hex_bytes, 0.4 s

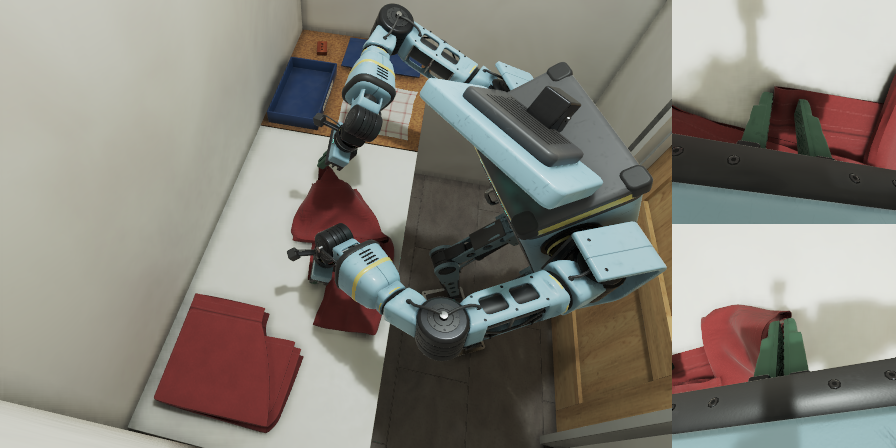R -33 889 746, -48 86 15, 15 -9 98, 3. L -53 1042 478, -26 97 4, 12 -1 99, 25. Base. Camera 1059, 0 85 52, 100 0 0

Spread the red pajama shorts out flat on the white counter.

800800800800800800FD28028248007F9800800DAC800800800
